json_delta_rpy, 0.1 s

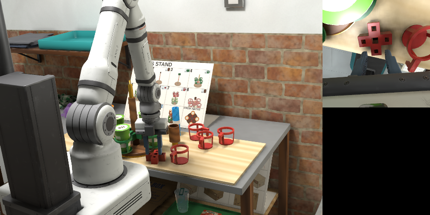R 411 54 61, 0 0 -100, 38 -92 0, 36. Camera -749 -794 714, 78 54 -32, 54 -84 -8

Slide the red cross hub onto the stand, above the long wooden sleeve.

{"arm": {"position": {"x": 0.0, "y": 0.0, "z": -2.7}}}
